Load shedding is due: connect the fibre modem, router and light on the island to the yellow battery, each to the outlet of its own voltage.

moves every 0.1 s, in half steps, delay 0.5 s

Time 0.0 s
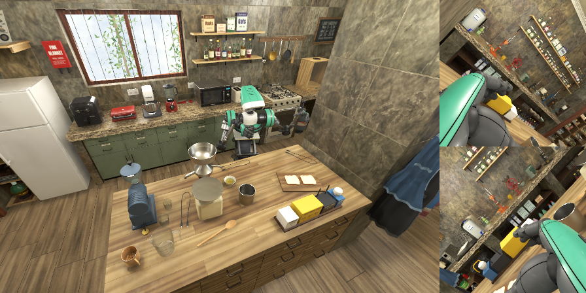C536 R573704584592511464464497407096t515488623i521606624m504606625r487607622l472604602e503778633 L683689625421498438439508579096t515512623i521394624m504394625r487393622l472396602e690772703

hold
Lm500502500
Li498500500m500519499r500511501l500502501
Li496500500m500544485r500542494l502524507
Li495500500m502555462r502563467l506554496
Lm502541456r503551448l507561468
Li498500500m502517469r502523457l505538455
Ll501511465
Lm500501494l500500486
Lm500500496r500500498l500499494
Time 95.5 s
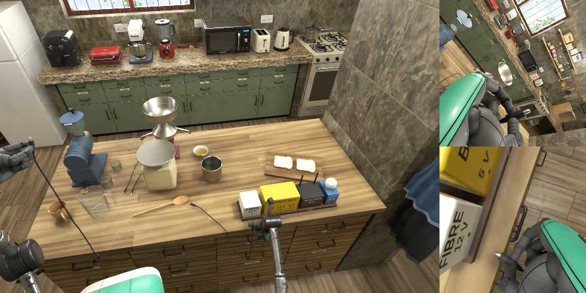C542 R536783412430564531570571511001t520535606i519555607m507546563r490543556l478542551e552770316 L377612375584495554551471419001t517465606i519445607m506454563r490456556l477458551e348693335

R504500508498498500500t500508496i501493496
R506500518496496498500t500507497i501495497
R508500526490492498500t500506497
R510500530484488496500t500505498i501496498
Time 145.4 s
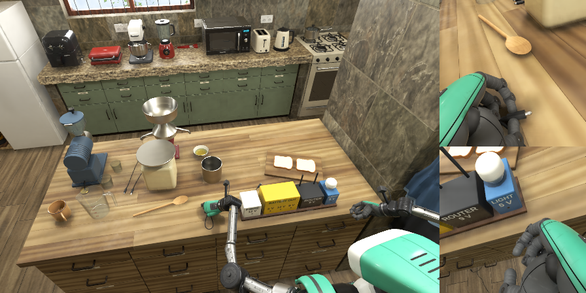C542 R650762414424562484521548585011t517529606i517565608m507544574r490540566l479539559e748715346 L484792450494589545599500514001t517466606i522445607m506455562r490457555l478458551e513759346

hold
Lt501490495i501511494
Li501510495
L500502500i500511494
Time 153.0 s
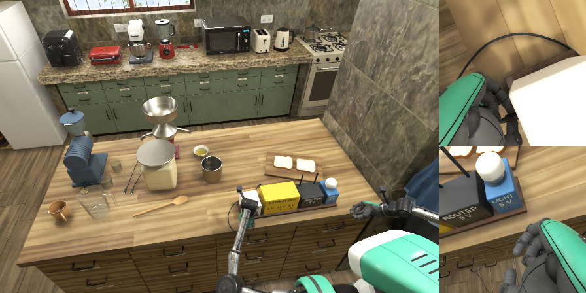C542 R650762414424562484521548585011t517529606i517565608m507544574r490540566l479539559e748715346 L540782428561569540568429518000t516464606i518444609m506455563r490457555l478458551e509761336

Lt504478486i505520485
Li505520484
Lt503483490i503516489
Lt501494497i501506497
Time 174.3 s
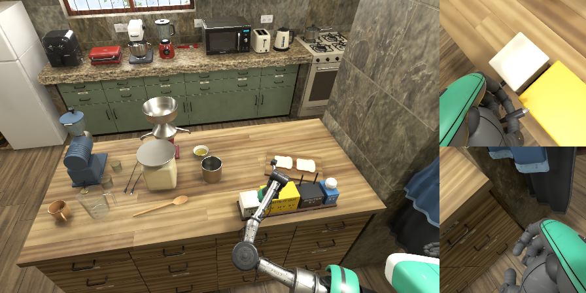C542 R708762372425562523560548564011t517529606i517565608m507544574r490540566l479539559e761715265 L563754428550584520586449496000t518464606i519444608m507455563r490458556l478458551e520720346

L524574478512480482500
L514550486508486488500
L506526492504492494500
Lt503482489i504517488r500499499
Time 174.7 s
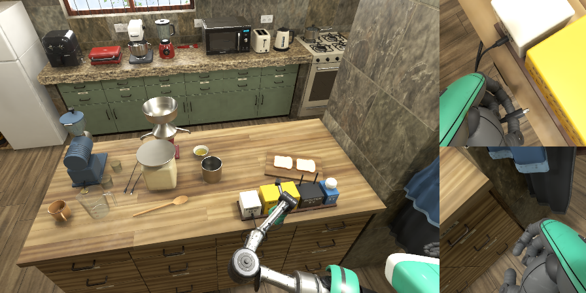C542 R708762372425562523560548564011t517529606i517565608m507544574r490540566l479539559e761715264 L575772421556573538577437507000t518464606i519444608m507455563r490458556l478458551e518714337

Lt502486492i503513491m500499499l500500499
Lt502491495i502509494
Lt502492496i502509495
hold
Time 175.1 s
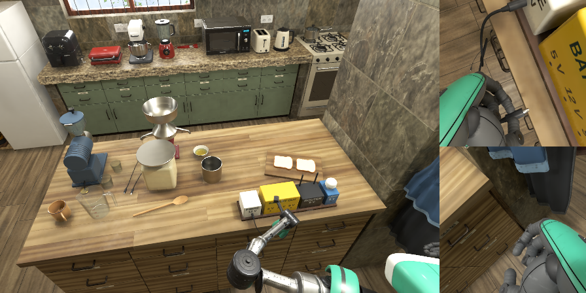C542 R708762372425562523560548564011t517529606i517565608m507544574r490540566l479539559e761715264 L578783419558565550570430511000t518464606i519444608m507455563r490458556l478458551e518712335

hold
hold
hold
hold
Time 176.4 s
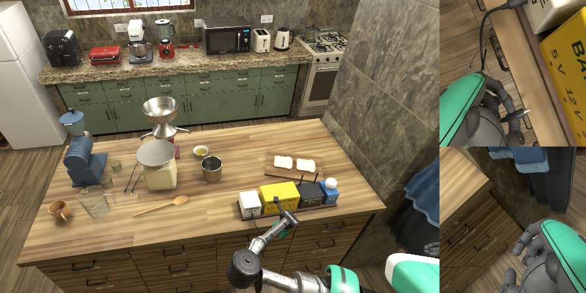C542 R708762371425562523560548564011t517529606i517565608m507544574r490540566l479539559e761715264 L578783421558565549570429511001t519465606i519444608m507454562r490457555l478458550e518714337

L498498512500500500500t501491495i499509494
L500498508
L498498508i501508495
L498500508
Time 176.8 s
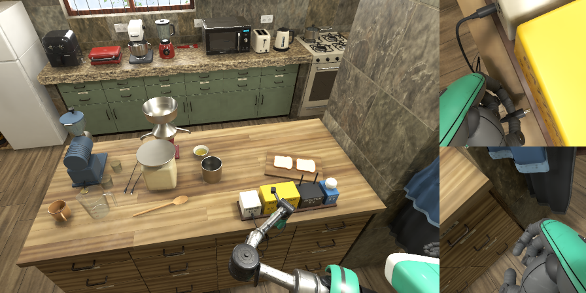C542 R708762372425562523560548564011t517529606i517565608m507544574r490540566l479539559e761715264 L577782430560567543569429513001t519465606i521444608m507454562r490457555l478458550e519720344

L498500506
Lt502488494i502510494
Lt502486493i502512492
Lt503484491i503514491
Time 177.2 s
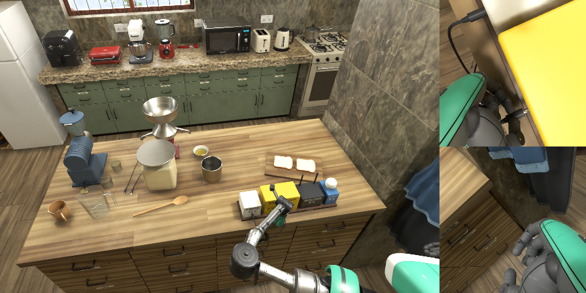C542 R708762372425562523560548564011t517529606i517565608m507544574r490540566l479539559e761715264 L577782432560567543569429514000t518465606i519444608m507455563r490457555l478458551e519722346

Lt503483490i503516489
L500498504t503481488i503518487
Lt504480487
hold
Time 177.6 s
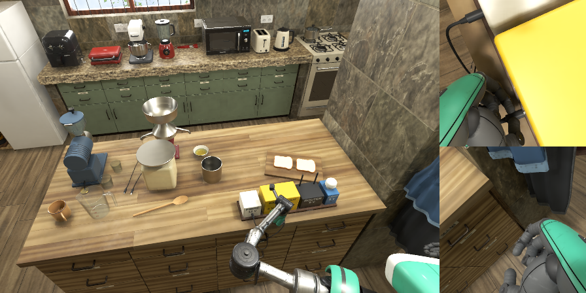C542 R708762371425562523560548564011t517529606i517565608m507544574r490540566l479539559e761715264 L577782433560567543569429514000t518465606i520444608m507455563r490457555l478458551e519722346

L498500502
hold
hold
L498500504
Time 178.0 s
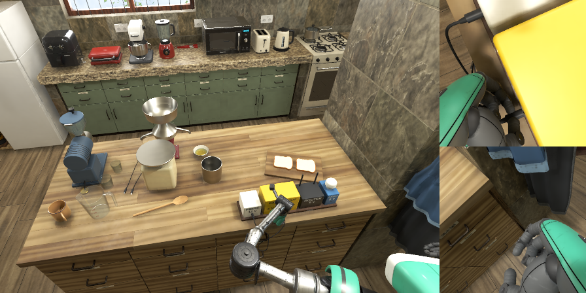C542 R708762371425562523560548564011t517529606i517565608m507544574r490540566l479539559e761715264 L577782433560567543569429513000t518464606i519444608m507455563r490457555l478458551e519722347

L500498506
L498498508
L498500510
L496500512
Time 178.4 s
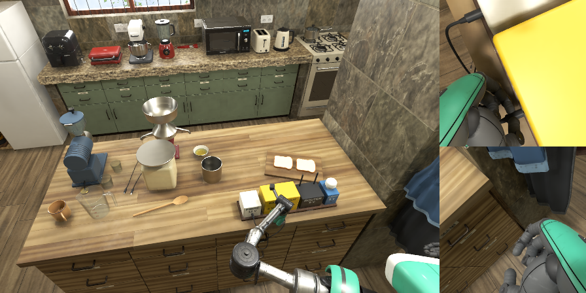C542 R708762371425562523560548564011t517529606i517565608m507544574r490540566l479539559e761715264 L577782433560567543569429513000t518464606i519444608m507455563r490457555l478458551e519722346

L496498514
L496498516
L496500516
hold
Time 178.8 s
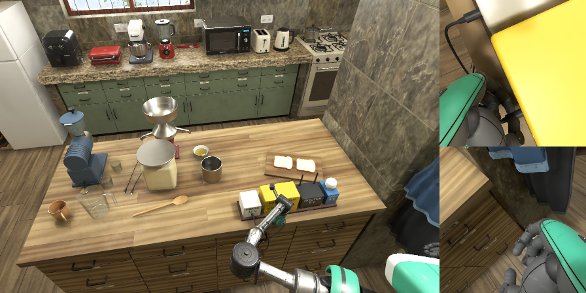C542 R708762371425562523560548564011t517529606i517565608m507544574r490540566l479539559e761715264 L577782434560567543569429514000t518464606i519444608m507455563r490457555l478458551e520723347

hold
hold
L498498506
L498498500
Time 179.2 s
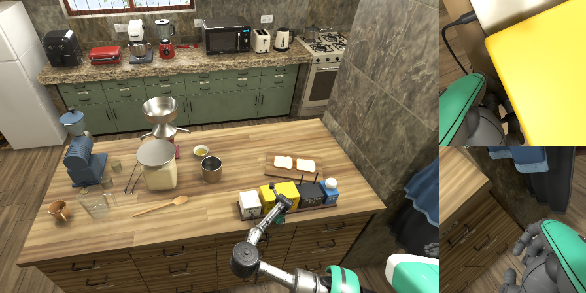C542 R708762371425562523560548564011t517529606i517565608m507544574r490540566l479539559e761715264 L577782435560567543569429514000t518464606i519444608m507455563r490457555l478458551e520724348

L500498498
L500498496
L500498496
L500498496
hold
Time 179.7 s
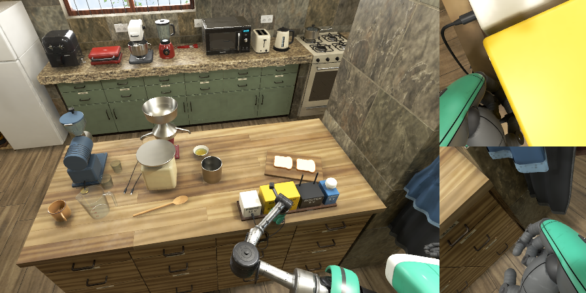C542 R708762371425562523560548564011t517529606i517565608m507544574r490540566l479539559e761715264 L577782435560567543569429514000t518464606i519444608m507455563r490457555l478458551e520723348

hold
L500498498t502485492i504515490
L500498500t500495497i501506497
L498498500t500501500i500499500
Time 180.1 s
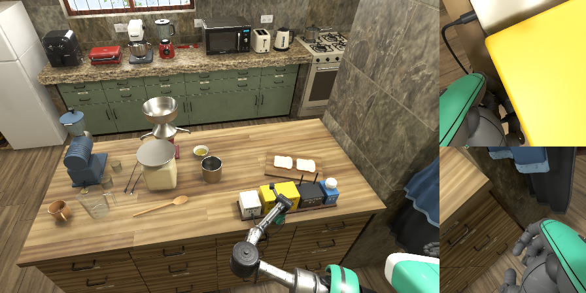C542 R708762372425562523560548564011t517529606i517565608m507544574r490540566l479539559e761715265 L577782434560567543569429513000t519464606i519444608m507455563r490457555l478458551e520723347

L498498498t500501500
L498496498t501502500i500498500
L496494494t500502500i500498500
L490486482498500500500t500506500i499493499m500500502r500501501l500501501
L482474466494500500500t499505501m500501506r500501502
L478450458486496496500t498503500r500502506l501502505
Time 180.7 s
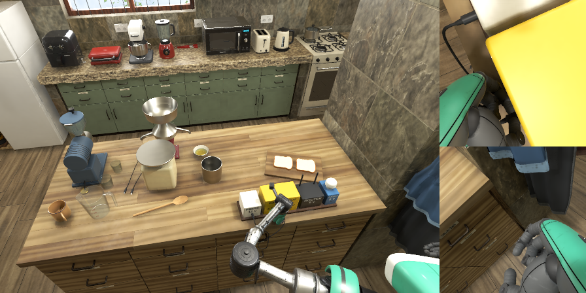C542 R708762372425562523560548564011t517529606i517565608m507544574r490540566l479539559e761715264 L577782434560567543569429513002t519466606i518443608m507455563r490457555l478458551e520723347

L474430454478494492500m500500506r500501504l501501504
L460426454474494490500m500500506r500501507e494482464
L448436456474494490500r500501505l500501504
L452458464480496490500l500501504
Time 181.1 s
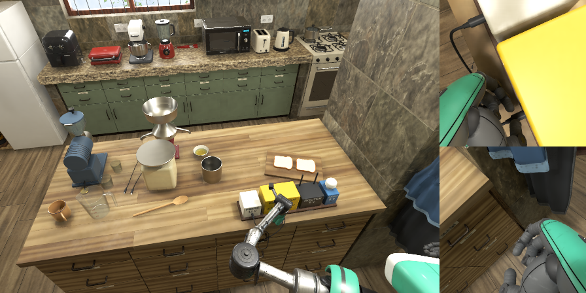C542 R708762372425562523560548564011t517529606i517565608m507544574r490540566l479539559e761715264 L575779431560568542569429515010t519471606i518437608m507456565r490458557l478459551e519719344

L464478474486498492500r500500502
L480490486492498496500
hold
hold
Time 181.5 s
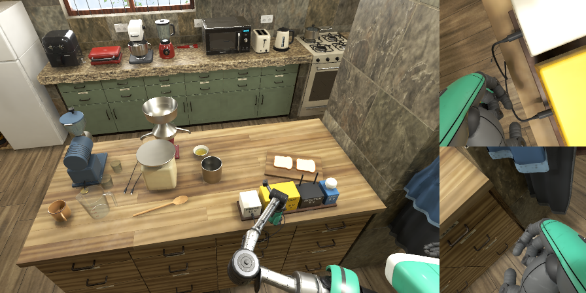C542 R708762372425562523560548564011t517529606i517565608m507544574r490540566l479539559e761715264 L567765421562570534564429530011t517471606i518435607m507456573r490459564l479460556e517715336

L500500500
B500500501
B496504511
B489511527
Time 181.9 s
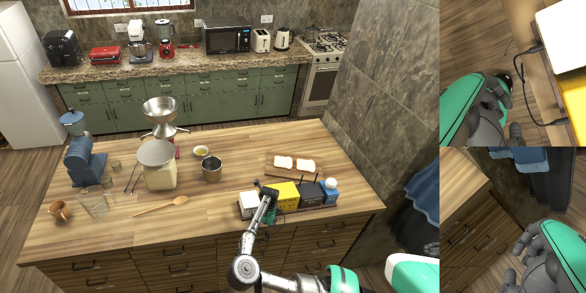C542 R708762372425562523560548564011t517529606i517565608m507544574r490540566l479539559e761715264 L562762417564570531561429535011t517471606i518435607m507456574r490459566l478461559e517713332

B482518544
B478522555
B476523559
B478521555
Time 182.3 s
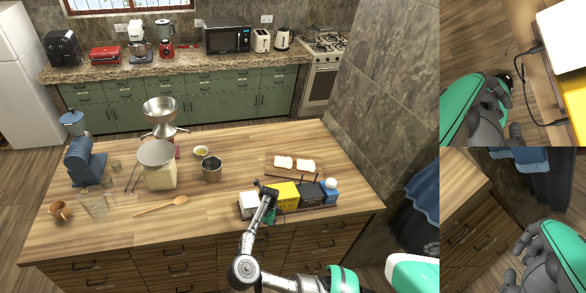C542 R707762372425562522559548565011t517529606i517565608m507544574r490540566l479539559e760715266 L561762416564570531561429536011t517471606i518435607m507456574r490459566l478461559e516713331

B483516543
B491509524
B500504514
B510506521
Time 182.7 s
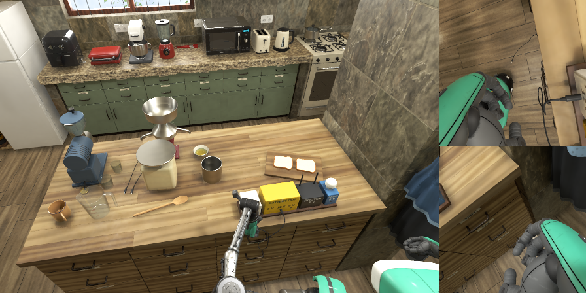C542 R682762377423563511549548573011t517529606i517565608m507544574r490540566l479539559e751715279 L530762399559570540554429544011t517471606i518435607m507456574r490459566l478461559e500713308

B519511538
B525515551
B528517558
B527516556
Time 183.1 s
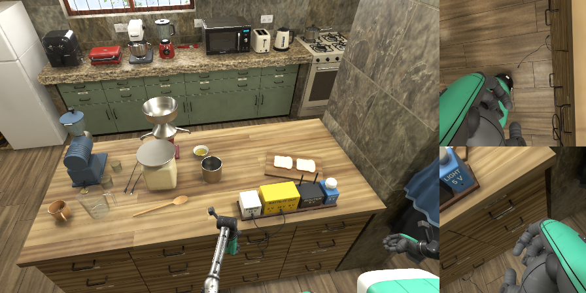C542 R669762377422563504543548577011t517529606i517565608m507544574r490540566l479539559e746715287 L516762386555570545550429549011t517471606i518435607m507456574r490459566l478461559e493713294

B522513547
B514508530
hold
hold
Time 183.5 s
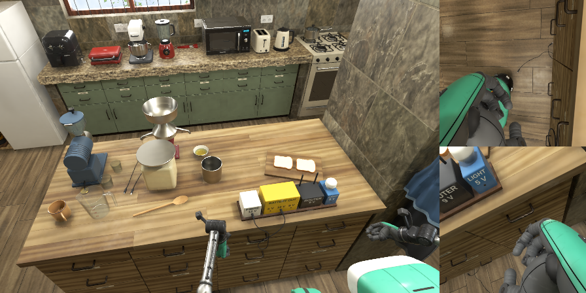C542 R651762395422562494532548582011t517529606i517565608m507544574r490540566l479539559e739715314 L498762383548570552543429555011t517471606i518435607m507456574r490459566l478461559e488713287

hold
hold
hold
hold
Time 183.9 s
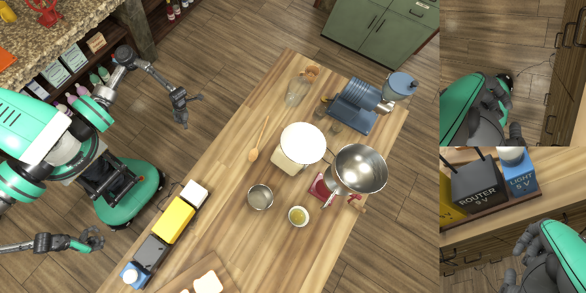C568 R372796266544563565544548424011t517529606i517565608m507544574r490540566l479539559e254749247 L459796393510570429516429432011t517471606i518435607m507456574r490459566l478461559e390747460

hold
hold
L503514514
L510534530497498500500
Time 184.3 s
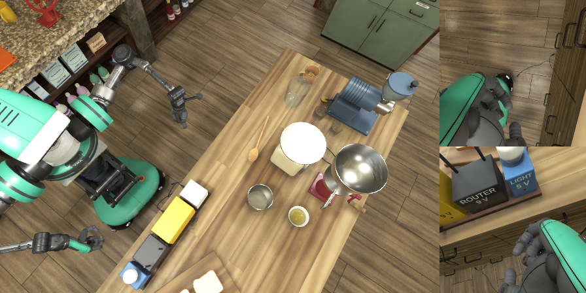C568 R372796266544562565544548424011t517529606i517565608m507544574r490540566l479539559e254749247 L458796392510570430516429431011t517471606i518435607m507456574r490459566l478461559e390747460

L518558547490492501500
L521572558486488503500
L519582562486484503500
L518584561486484503500
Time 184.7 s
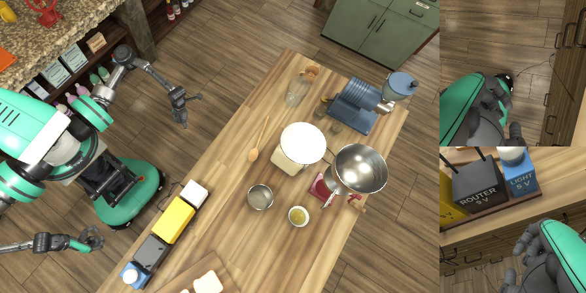C568 R371796266544562565544548424011t517529606i517565608m507544574r490540566l479539559e254749247 L459798394510570429516429432011t517471606i518435607m507456574r490459566l478461559e390747460

L515588555487482504500
L512592550489480503500
L509596544489478503500
L507596541490478504500
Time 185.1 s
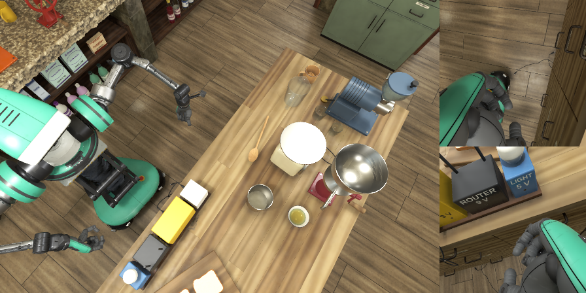C568 R372796266544562565544548424011t517529606i517565608m507544574r490540566l479539559e254749247 L463814406516563424523423441011t517471606i518435607m507456574r490459566l478461559e386746462

L504598535493478504500
L503600531494476503500
L501602527494474503500
L498602524497474503500
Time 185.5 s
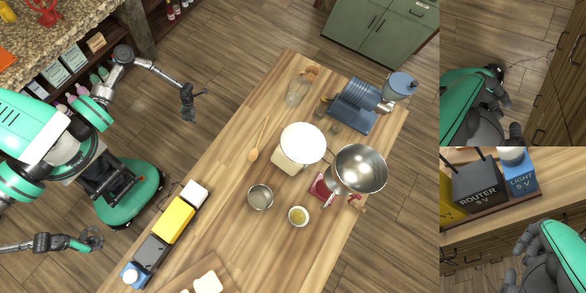C568 R372796266544562565544548424011t517529606i517565608m507544574r490540566l479539559e254749247 L466833416525556421533419452011t517471606i518435607m507456574r490459566l478461559e388748462

L497602523499474501500
L497600523500472503500
L498600521503472503500
L498600521504472501500
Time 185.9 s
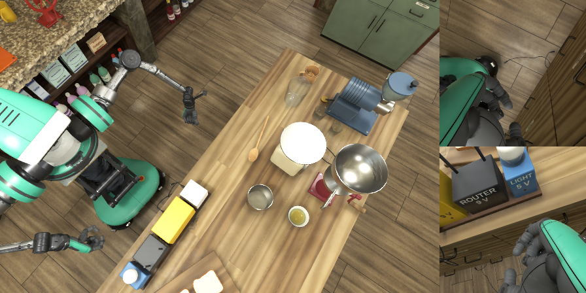C568 R372796266544562565544548424011t517529606i517565608m507544574r490540566l479539559e254749247 L468851422535553423541417462011t517471606i518435607m507456574r490459566l478461559e394754460

L497602523506472503500
L498596521508472503500
L498574516507478501500
L497550511506484500500
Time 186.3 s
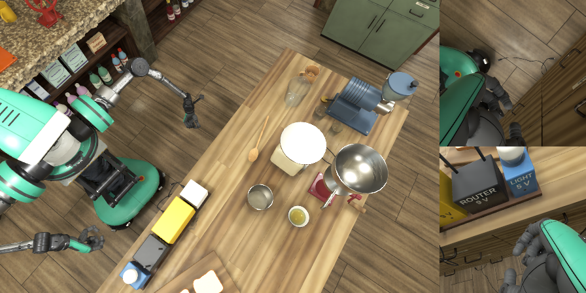C568 R372796266544562565544548424011t517529606i517565608m507544574r490540566l479539559e254749247 L468873427549553431549418471011t517471606i518435607m507456574r490459566l478461559e401763456

L498536510504488501500
L497534508504490501500
L499534507504490501500
L500542508506488500500
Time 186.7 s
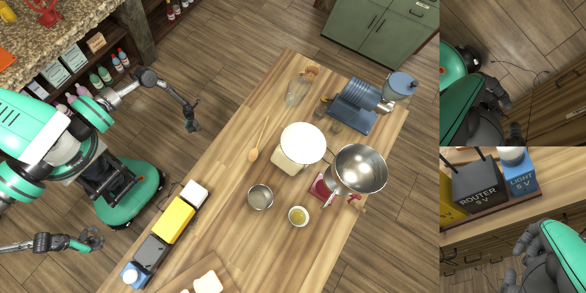C568 R372796266544562565544548424011t517529606i517565608m507544574r490540566l479539559e254749247 L469892431559557443555420477011t517471606i518435607m507456574r490459566l478461559e408774449

L501566513511482500500e499558479
L498582516514478500500e496576470
L497570514513480502500e493566470
L500544511508486500500
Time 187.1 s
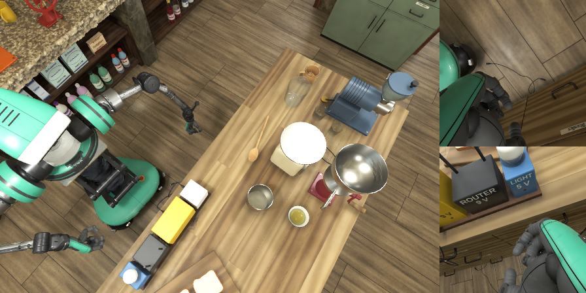C568 R372796266544562565544548424011t517529606i517565608m507544574r490540566l479539559e254749247 L469901434564559450557421480011t517471606i518435607m507456574r490459566l478461559e409780447

L500522506
L499506501
hold
hold
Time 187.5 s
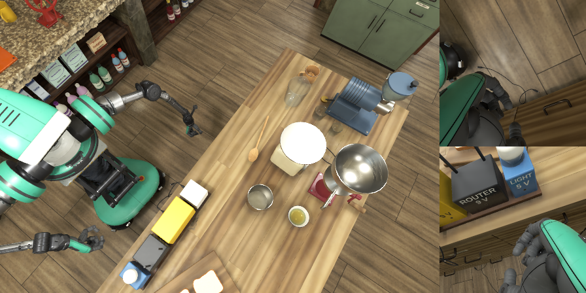C568 R372796266544562565544548424011t517529606i517565608m507544574r490540566l479539559e254749247 L469914436569562463560422481011t517471606i518435607m507456574r490459566l478461559e408793441

L501500499
L500506489
L499518467497498497500
L499530439492496494500
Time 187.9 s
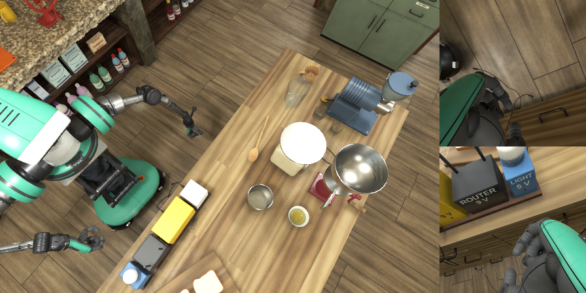C568 R372796266544562565544548424011t517529606i517565608m507544574r490540566l479539559e254749247 L469917437570563466560422481011t517471606i518435607m507456574r490459566l478461559e408795440

L495544412487494493500e486550474
L487554395486490491500e476562467
L476562384483484489500e466572460
L463564379482478490500e457576453
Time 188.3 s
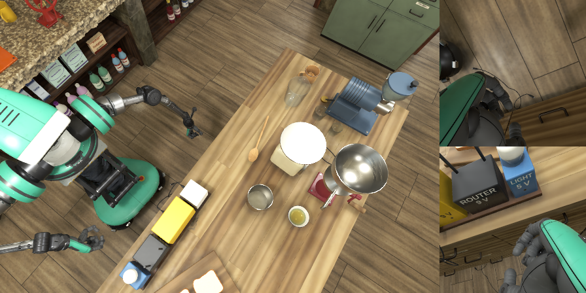C568 R372796266544562565544548424011t517529606i517565608m507544574r490540566l479539559e254749247 L469919434571562466560422482011t517471606i518435607m507456574r490459566l478461559e408797439

L445568386480470491500e445578450
L430568400482462493500e435576448
L414568421486458497500
L400564444489456500500
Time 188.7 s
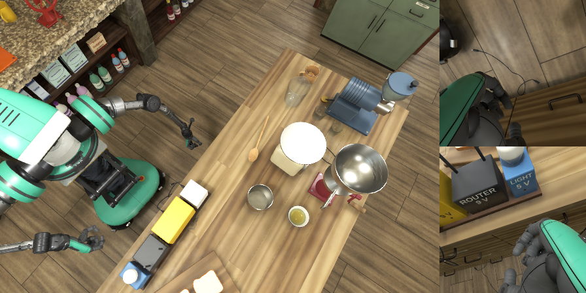C568 R372796266544562565544548424011t517529606i517565608m507544574r490540566l479539559e254749247 L466931410578552465555417497011t517471606i518435607m507456574r490459566l478461559e403809432

L390560465491454503500e414552453
L383556483496454504500
L388546492499460507500
L395538502501466507500
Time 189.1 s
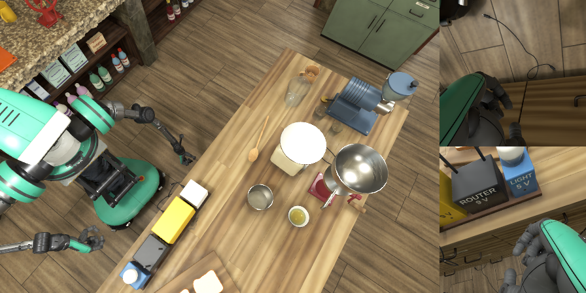C568 R372796266544562565544548424011t517529606i517565608m507544574r490540566l479539559e254749247 L453944393586547479550416519011t517471606i518435607m507456574r490459566l478461559e391825421

L418528505503472506500
L442518504503482506500
L473508504e480504491
L490504501499498501500e489502497
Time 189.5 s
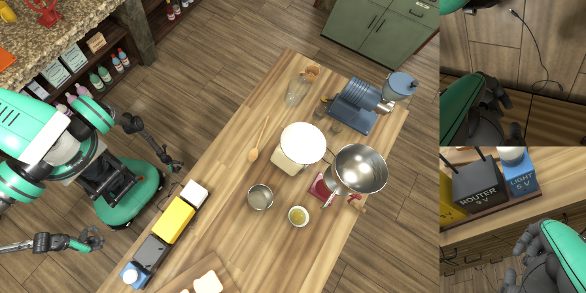C568 R371796266544562565544548424011t517529606i517565608m507544574r490540566l479539559e254749247 L430956390587549504544418537011t517471606i518435607m507456574r490459566l478461559e374834412

Le496502499
L501498499500500500500
hold
Lt503499501i500496503m499500502
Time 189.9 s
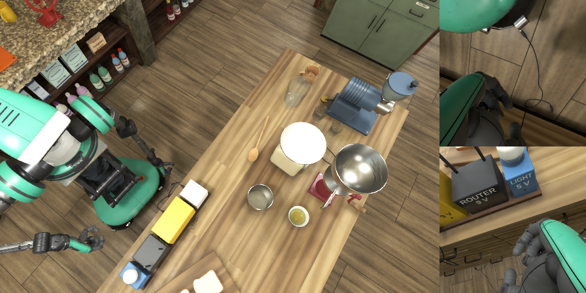C568 R372796266544562565544548424011t517529606i517565608m507544574r490540566l479539559e254749247 L417960391584552517541419542011t517471606i518435607m507456574r490459566l478461559e367835409

L500500500t520489504i498482510m499498518r500502506l501500502
Lt540473500i503450507m497473546r498491535l500501514
Lt545457488i510432490m498421544r492449554l492479541
Lt533453475i513444479m500396508r488398524l477436537
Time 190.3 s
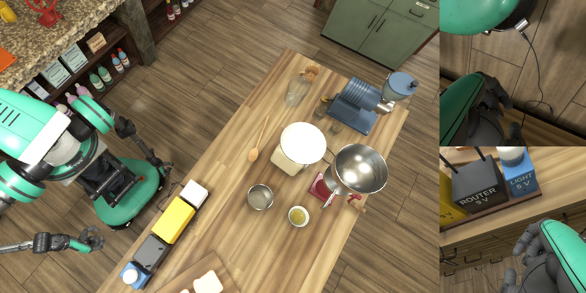C568 R372796266544562565544548424011t517529606i517565608m507544574r490540566l479539559e254749247 L417960391584552517541419542011t517471606i518435607m507456574r490459566l478461559e366836409

Lt512465479i513472481m502419481r489407495l473420509
Lt501483489i509489487m502461474
Lt497493497m501487487r499484485l493476483
Lt498498500r500493492l498490489
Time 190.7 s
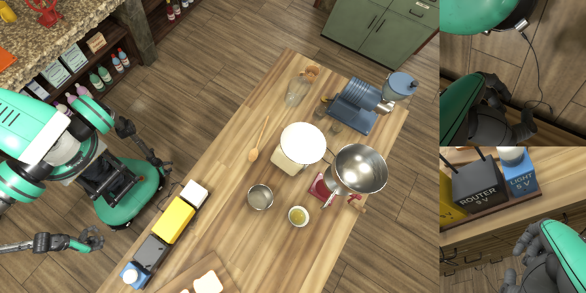C568 R372796266544562565544548424011t517529606i517565608m507544574r490540566l479539559e254749247 L417960392584552517541419542036t564439604i523373611m503405627r486433617l477453591e366836409

Lt499498499
hold
R500502500 L500502500
R500508500e501506499 L499508501e493508496
